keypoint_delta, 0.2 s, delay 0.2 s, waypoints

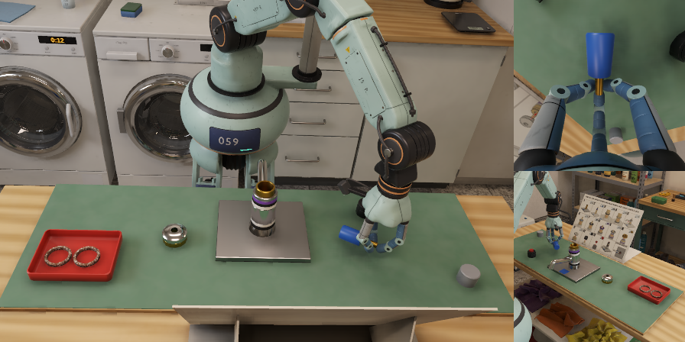R 283 705 671, -1 100 0, 86 1 52, 8, tips 0 -13 147, 11 6 147, -10 5 146. Base. Camera 764, 3 62 79, 100 -5 0

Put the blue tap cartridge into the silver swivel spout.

R491484506507500505492500496t500504497i493495496m505497498 B500501500
